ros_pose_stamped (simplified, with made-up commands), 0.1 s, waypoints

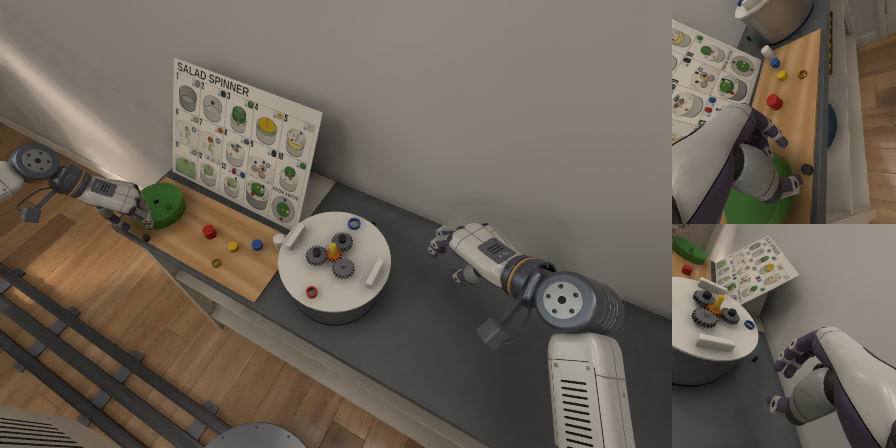R 580 -207 198, 17 30 -94, 47 81 35, 27, tips 15 26 124, 24 68 126, 6 68 125, -9 40 66, -21 39 60. L 407 445 70, 0 -1 -100, -51 86 0, 23, tips 15 -20 125, 15 -73 126, 6 -43 74, -10 -40 66, -22 -39 60. Base. Camera 241 -194 753, 47 29 -83, 49 -87 -2
right_pose: {position: {x: 0.5795, y: -0.2070, z: 0.1980}, orientation: {x: 0.256, y: 0.950, z: 0.170, w: 0.045}}
right_gripper: {position: 0.0266}
right_thumb: {thumb_x: 0.0147, thumb_y: 0.0260, thumb_z: 0.1244}
right_index: {index_x: 0.0239, index_y: 0.0677, index_z: 0.1255}
right_middle: {middle_x: 0.0063, middle_y: 0.0675, middle_z: 0.1253}
right_ring: {ring_x: -0.0095, ring_y: 0.0401, ring_z: 0.0656}
right_little: {little_x: -0.0212, little_y: 0.0388, little_z: 0.0596}
left_pose: {position: {x: 0.4068, y: 0.4454, z: 0.0705}, orientation: {x: 0.265, y: -0.964, z: 0.003, w: 0.002}}
left_gripper: {position: 0.0230}
left_thumb: {thumb_x: 0.0145, thumb_y: -0.0202, thumb_z: 0.1248}
left_index: {index_x: 0.0150, index_y: -0.0732, index_z: 0.1258}
left_middle: {middle_x: 0.0062, middle_y: -0.0433, middle_z: 0.0737}
left_ring: {ring_x: -0.0096, ring_y: -0.0403, ring_z: 0.0658}
left_little: {little_x: -0.0217, little_y: -0.0387, little_z: 0.0595}
base: {forward: 0.0000, left: 0.0000, turn_left: 0.000}

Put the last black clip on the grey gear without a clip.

right_pose: {position: {x: 0.5795, y: -0.2069, z: 0.1972}, orientation: {x: 0.256, y: 0.951, z: 0.169, w: 0.045}}
right_gripper: {position: 0.0263}
right_thumb: {thumb_x: 0.0149, thumb_y: 0.0254, thumb_z: 0.1244}
right_index: {index_x: 0.0244, index_y: 0.0670, index_z: 0.1260}
right_middle: {middle_x: 0.0063, middle_y: 0.0689, middle_z: 0.1253}
right_ring: {ring_x: -0.0095, ring_y: 0.0402, ring_z: 0.0648}
right_little: {little_x: -0.0207, little_y: 0.0389, little_z: 0.0587}
left_pose: {position: {x: 0.4059, y: 0.4487, z: 0.0551}, orientation: {x: 0.262, y: -0.965, z: 0.000, w: 0.003}}
left_gripper: {position: 0.0224}
left_thumb: {thumb_x: 0.0146, thumb_y: -0.0202, thumb_z: 0.1248}
left_index: {index_x: 0.0149, index_y: -0.0731, index_z: 0.1257}
left_middle: {middle_x: 0.0061, middle_y: -0.0433, middle_z: 0.0739}
left_ring: {ring_x: -0.0096, ring_y: -0.0403, ring_z: 0.0654}
left_little: {little_x: -0.0214, little_y: -0.0387, little_z: 0.0590}
base: {forward: 0.0000, left: -0.0008, turn_left: 0.000}
